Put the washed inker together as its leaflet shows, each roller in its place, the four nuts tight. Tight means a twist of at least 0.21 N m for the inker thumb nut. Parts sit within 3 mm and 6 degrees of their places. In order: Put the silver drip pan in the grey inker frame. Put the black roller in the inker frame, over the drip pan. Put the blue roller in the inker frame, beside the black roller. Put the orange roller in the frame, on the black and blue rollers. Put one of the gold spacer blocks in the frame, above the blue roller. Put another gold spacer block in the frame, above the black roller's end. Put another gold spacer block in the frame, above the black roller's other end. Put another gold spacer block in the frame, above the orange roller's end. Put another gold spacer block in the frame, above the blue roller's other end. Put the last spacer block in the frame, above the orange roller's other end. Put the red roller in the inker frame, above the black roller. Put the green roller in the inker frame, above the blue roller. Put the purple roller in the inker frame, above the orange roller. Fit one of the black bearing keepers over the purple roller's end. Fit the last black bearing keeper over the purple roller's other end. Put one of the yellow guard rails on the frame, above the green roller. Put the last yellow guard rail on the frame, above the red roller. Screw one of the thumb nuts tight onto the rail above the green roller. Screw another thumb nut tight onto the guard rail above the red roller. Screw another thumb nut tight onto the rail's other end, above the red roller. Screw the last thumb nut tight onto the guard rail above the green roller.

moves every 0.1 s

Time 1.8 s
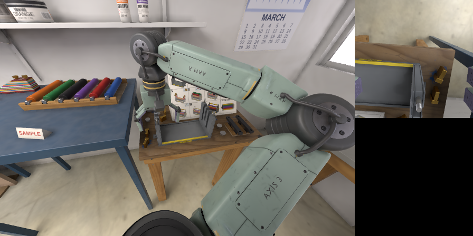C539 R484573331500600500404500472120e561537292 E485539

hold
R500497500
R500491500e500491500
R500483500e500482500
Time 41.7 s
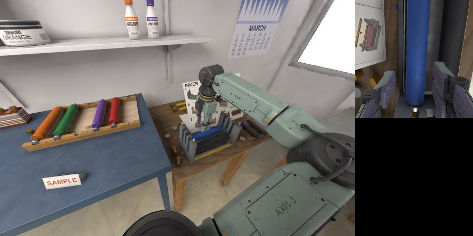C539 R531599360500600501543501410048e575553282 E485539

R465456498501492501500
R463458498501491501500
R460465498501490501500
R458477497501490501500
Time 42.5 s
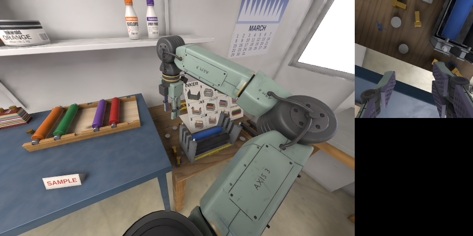C539 R493577358496600505570506429048e560541297 E485539

R441495496502486503500e474498528
R441495496502485503500e472500528
R442495496501486503500
R440495496501486503500
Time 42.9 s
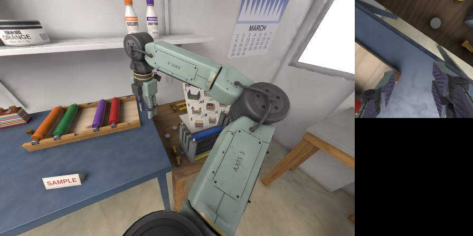C539 R464574356491599505584511447048e547539309 E485539

R442494497502486503500
R442494497502485503500
R440494496501485503500e458501523
R440495496501485503500e454513528
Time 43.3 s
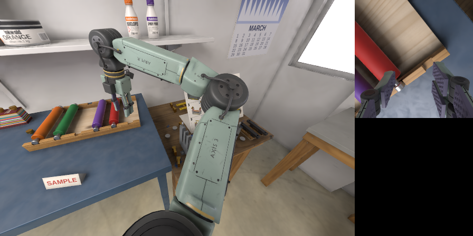C539 R439571354486599505593514468048e530538319 E485539

R441497497501486503500e453515525
R441498497501486504500e453508518
R441498496501486503500e452504512
R440498496501485503500
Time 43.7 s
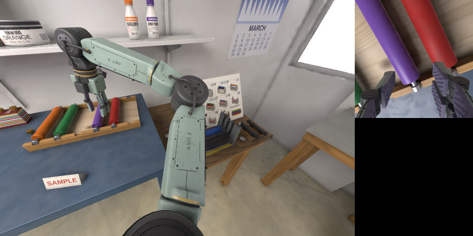C539 R413571352482598501598518488048e508542327 E485539

R440499496501485504500
R440500496501486504500
R442499497501486504500
R441499497501486504500
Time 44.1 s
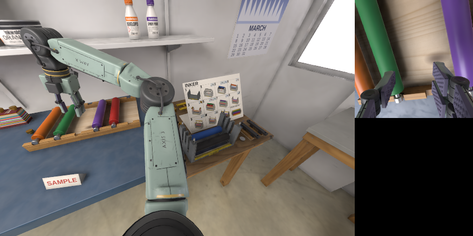C539 R390570350478597498597522507048e485543328 E485539

R441499497500486503500
R442500496500486503500
R449501497501488503500
R459503499501490503500
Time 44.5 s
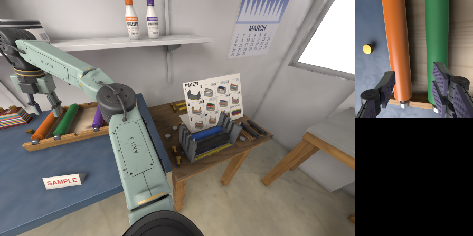C539 R367570348476597492593526527048e459545321 E485539

R473507500501494502500
R486512500501497502500
R494509502
hold
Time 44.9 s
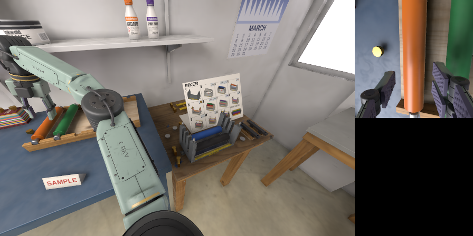C539 R358574348474596491590528533048e450547317 E485539

hold
R501499500500500500500
hold
R500501500
R498507499
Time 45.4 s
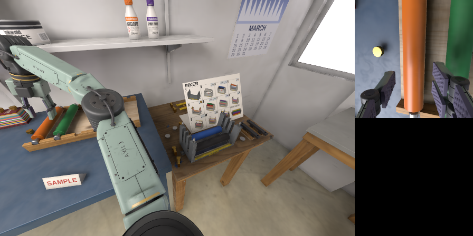C539 R359574348474596491590528533048e451547317 E485539

R496514499
R494521498
R494524498
R495521498
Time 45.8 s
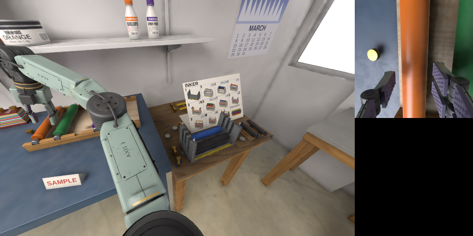C539 R356582347474596491590527533048e451551319 E485539

R497514499
R498507499
hold
hold
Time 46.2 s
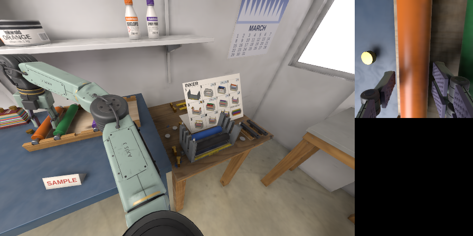C539 R355586347474596491590528533048e452553320 E485539

hold
R500500500500500500460
R500500500500500500460
R500500500500500500460
R500500500500500500460
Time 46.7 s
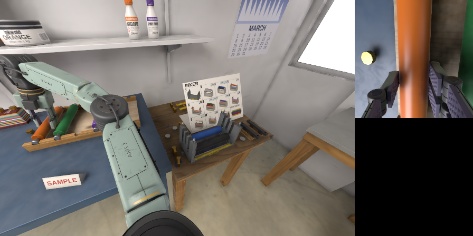C539 R355586347474596491590528533037e452553320 E485539

R500500500500500500463
hold
R500494500
R500484500
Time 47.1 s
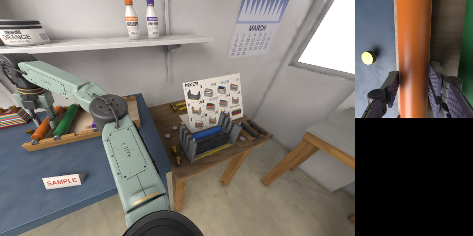C539 R355585347474596490590527533037e451553320 E485539

R502471500
R505459499501501500500
R515459500501504500500
R529469501501507499500
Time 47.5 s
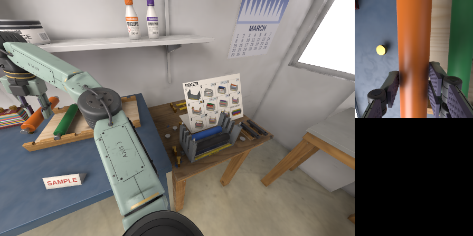C539 R358572347474596491591527531037e450546316 E485539

R544482503501510498500
R555492502500513498500
R561498501500514498500
R563499502500514497500e564498515
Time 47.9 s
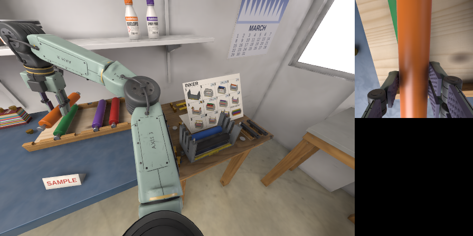C539 R383567348476597498596524511037e475542325 E485539

R563499502499515497500e560498509
R563500502499515497500
R565500502499515497500
R565499501499515496500
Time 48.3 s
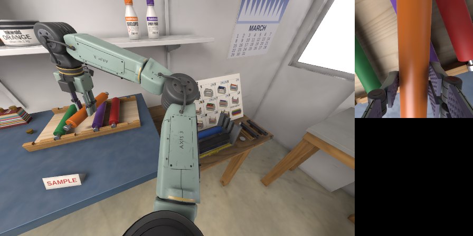C539 R410568349480598503597520489037e501541327 E485539

R563499501499515496500
R562500501499515497500
R564501502499515497500
R565502502499515497500e550504483
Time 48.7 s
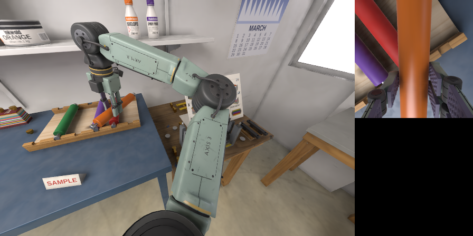C539 R434568349484599505594516470037e524539322 E485539

R563503502499515497500e547505481
R563504502498515497500
R564503501498515497500
R565503501498515497500
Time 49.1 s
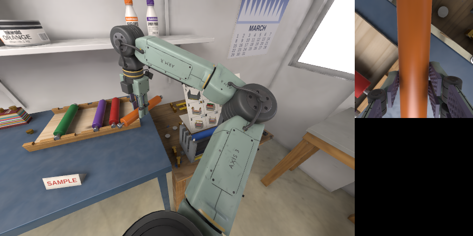C539 R460570350489599506585512449037e544541312 E485539

R563503501499515497500
R562504502498515497500
R564504502498515497500e532509471
R563503501498515498500
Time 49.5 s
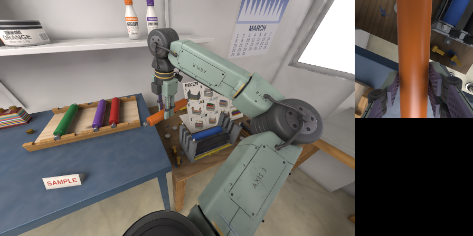C539 R490572351494600505571507430037e560544300 E485539

R564503501498515497500
R564503501498515497500
R562503502498515498500e518493464
R561503502498515498500e514491466
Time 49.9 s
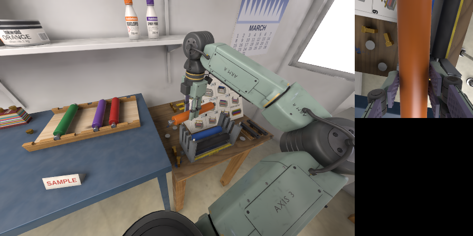C539 R517574352498600502553503415037e570545286 E485539

R555504501498513498500e511497474
R545507501499511498500
R529514501499507498500
R516526500500504499500
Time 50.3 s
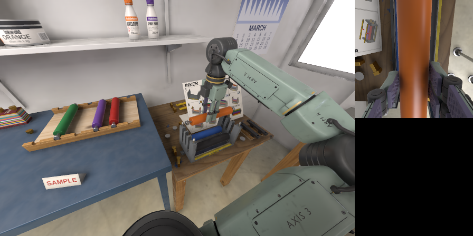C539 R534579353500600500541500409037e574546277 E485539

R506531500
R501527500
R499517500
R499507500
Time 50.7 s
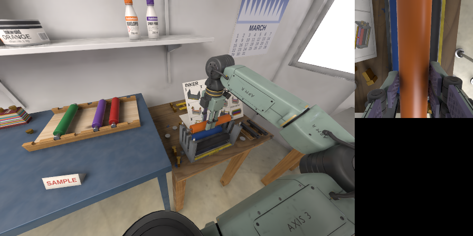C539 R535590353499600501541501409037e577551276 E485539

R500500500
hold
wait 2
R500501500500500499500
R501503499
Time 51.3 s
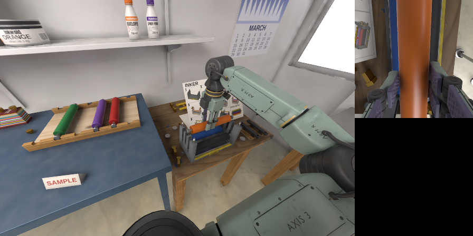C539 R535590353500600501541500409037e577552276 E485539

R501505499500500499500
R500505500
R500505500
R500504500
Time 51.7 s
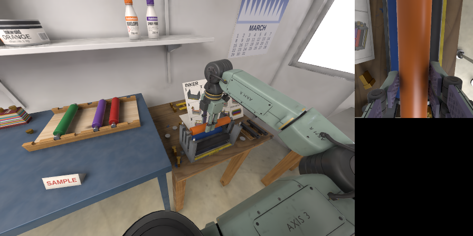C539 R535593353500600500541500409037e577553276 E485539

R500502500
hold
hold
hold
R500504499
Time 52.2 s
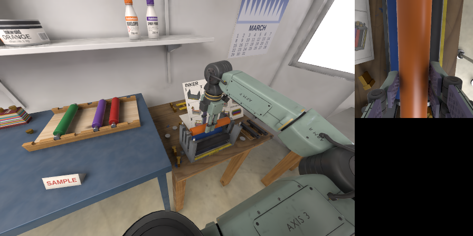C539 R535594353500600500541500409037e578553276 E485539

R500511499
R500518500
R500521500
R500522500
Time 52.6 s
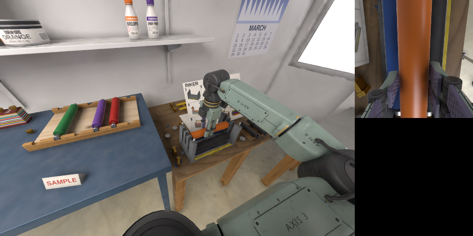C539 R535602353500600500541500409037e579557275 E485539

R500521500
R500517499
R500511500
R500505499
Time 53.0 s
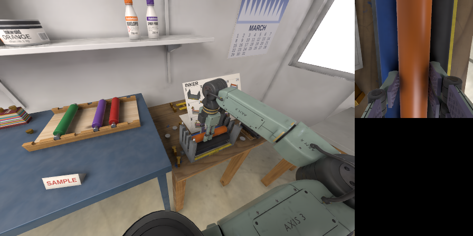C539 R535609353500600500541500409037e580560275 E485539

hold
R500499500
hold
R500500500499500500510
R500500500500500500507
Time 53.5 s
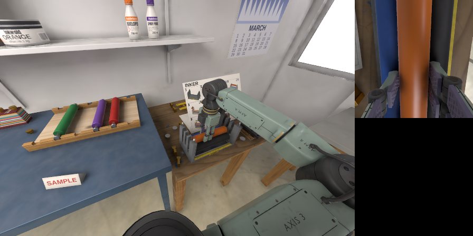C539 R535609353500600500541500409037e580560275 E485539

R500500500500500500500
hold
R500499500
R500490500
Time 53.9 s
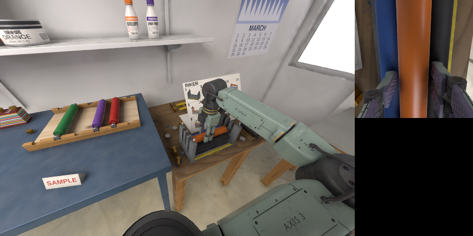C539 R535609353500600500541500409044e580560275 E485539

R500479500e498493501
R498468499500498500500e496488503
R495463498500494500500e494481502
R487462494500485500500e491470499
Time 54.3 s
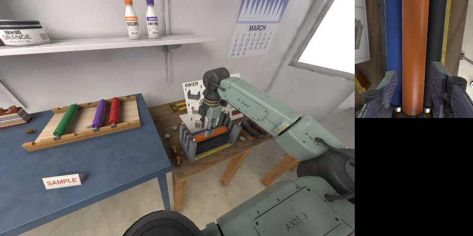C539 R534597352500600500544500410044e578555276 E485539

R479463490500476500500e491473500
R473464488500470500500e492482505
R471469487499468500500
R468478486499464500500
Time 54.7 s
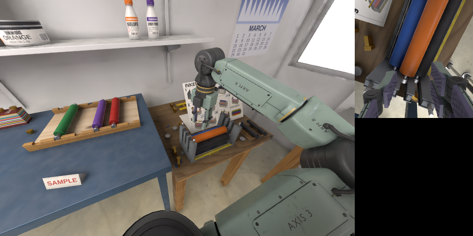C539 R525584348501600501572500431044e575547277 E485539

R467490485499462500500
R465497484499460501500e494496509
R464500483499459501500e493495510
R466501485500461500500
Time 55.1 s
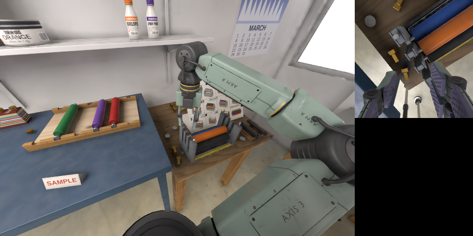C539 R509579340501600500599499489044e572545282 E485539

R471504487500466501500
R479514491499476501500e497508511
R487525494499485500500e500500500
R493540497500492500500e504506497
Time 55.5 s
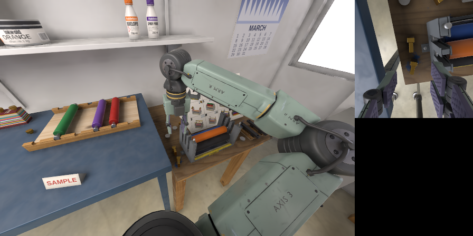C539 R499585336501600500596499527044e570547286 E485539

R497551498500496501500
R499556499
R500550500
R500539499
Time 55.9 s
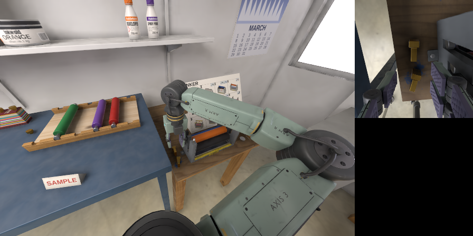C539 R498607336500600499595500530044e574556287 E485539

R500526500
R500513500
hold
hold
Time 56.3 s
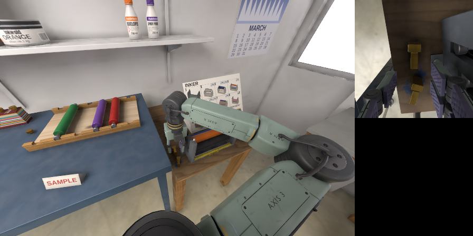C539 R498614335500600500595500530044e574560287 E485539

hold
R500505502500500500482
R500510503
R499514503500499500500
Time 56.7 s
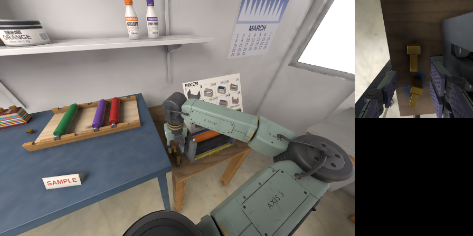C539 R498616336500600500595500530040e574560287 E485539

R499514501
R500515500
R501515499
R501513498
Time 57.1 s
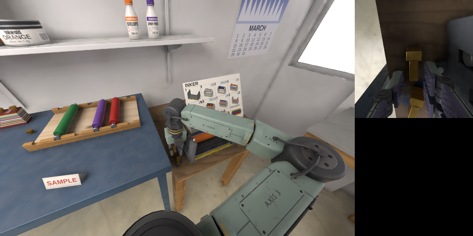C539 R498623336500600500595500531026e575563288 E485539

R500509497
R500505498
hold
hold
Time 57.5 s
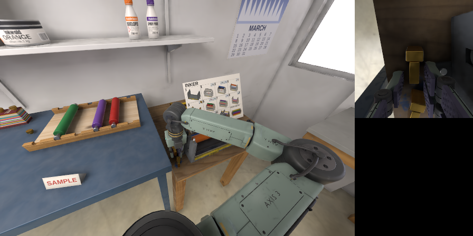C539 R498625336500600500595500531026e575565288 E485539

hold
R500500500500500500474
hold
hold
hold
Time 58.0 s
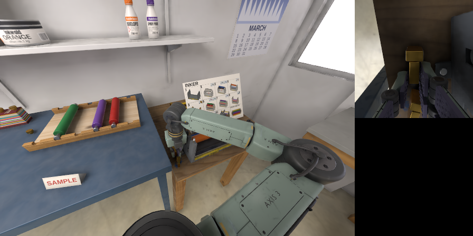C539 R498625336500600500595500531011e575565288 E485539

hold
hold
hold
hold
R500495500
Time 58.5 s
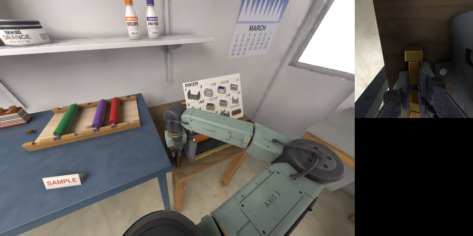C539 R498625336500600500595500531010e575565288 E485539

R500486500
R501473500
R500460500
R500452501500503500500
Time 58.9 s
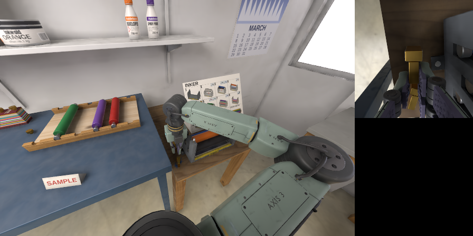C539 R498615335500600500595500531010e574559287 E485539

R500451502500508500500
R501451504500514500500
R501453505499519500500
R501454506500523500500
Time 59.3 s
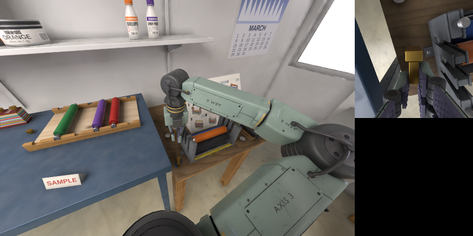C539 R499594337500600500599500513010e571547285 E485539

R501455506500525500500e490476498
R502464506500525500500e493490504
R502475507500525500500e494496507
R502486508500528499500e495498507
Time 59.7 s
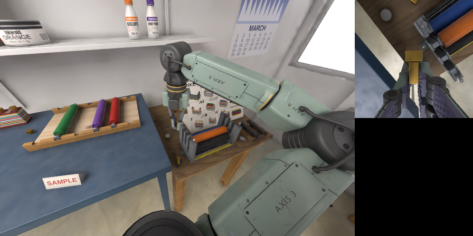C539 R499578340499600500597501475010e568541286 E485539

R502495508500534499500e496496503
R502499509500539500500e498500504
R503500510500540500500e498499503
R503501509501536500500e499501503
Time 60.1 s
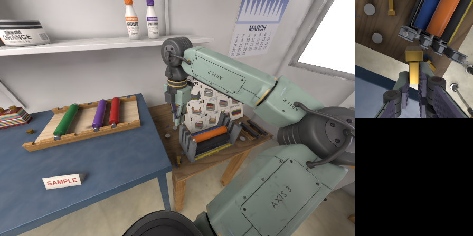C539 R500577343500600499570500428010e567540287 E485539

R502503507501530500500e500506505
R501510505500521500500e501507504
R501520503500513500500e503507501
R500524501500506500500e505509500
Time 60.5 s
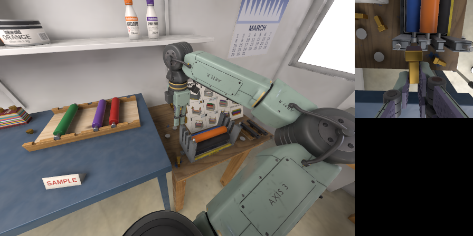C539 R501580346500600500543500410010e567543289 E485539

R500522500
R500516500
hold
hold
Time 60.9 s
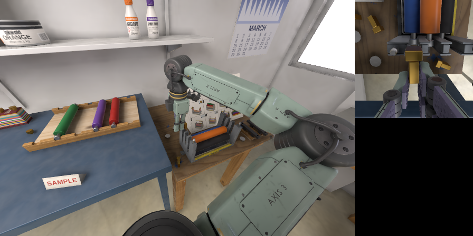C539 R501588346500600500540500408010e569546289 E485539

R500499500
hold
R500501500
R500505500500502500500
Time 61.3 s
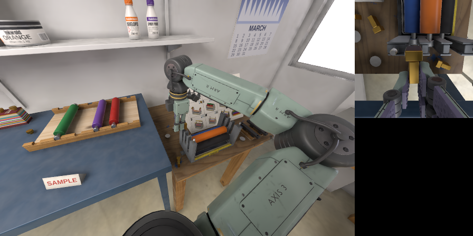C539 R501589346500600500540500409010e569546289 E485539

R500507500
R500505500
R500503500
R501503500
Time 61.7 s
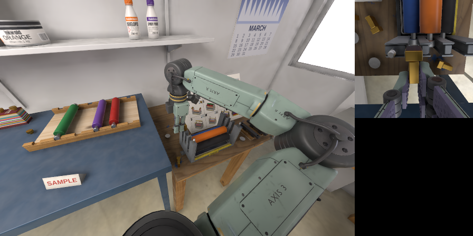C539 R501591346500600500539500408010e569547289 E485539

R501504500
R500504500
hold
hold
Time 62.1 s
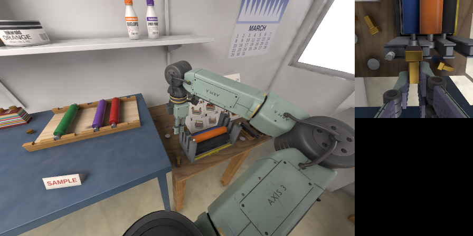C539 R501593346500600500539500408010e569547289 E485539

R500500500
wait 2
R500506500
R500513500
R500521500
